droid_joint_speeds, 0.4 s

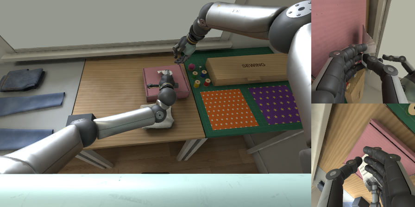R joints 99 15 -127 53 -39 27 -85, 771 -126 173, 27 30 -92, -61 -69 -40, 2, tips 0 -11 145, 23 9 147, 0 9 147, -23 10 147. L joints 40 8 -80 85 48 -59 -146, 666 -63 132, 90 -6 -43, 44 0 90, 0, tips 0 6 144, 23 -1 144, 0 -7 147, -23 -1 144. Torso joints 750. Base. Head 0 57. Camera 126 -1 703, 54 0 -84, 0 -100 0

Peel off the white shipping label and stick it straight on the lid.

[0.00, 0.00, 0.00, 0.00, 0.00, 0.00, 0.00, 0.98, 0.000, 0.000, 0.000, 0.000, 0.000, 0.000, 0.000, 0.000, 0.000, 0.000, 0.000, 0.000, -0.06, 0.00, 0.07, -0.08, -0.13, 0.11, 0.11, 1.00, 0.000, 0.000, 0.000, 0.000, 0.000, 0.000, 0.000, 0.000, 0.000, 0.000, 0.000, 0.000, 0.000, 0.000, 0.000, 0.000, 0.00, 0.00]
